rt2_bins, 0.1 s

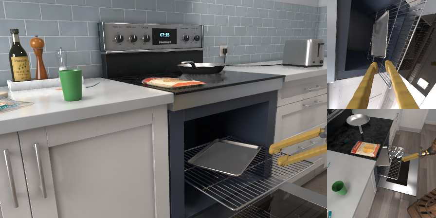R 730 101 162, 47 68 -56, -6 -61 -79, 32. Camera -234 379 575, 96 16 -24, 16 -99 -3

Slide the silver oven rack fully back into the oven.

0 133 115 111 134 136 115 196
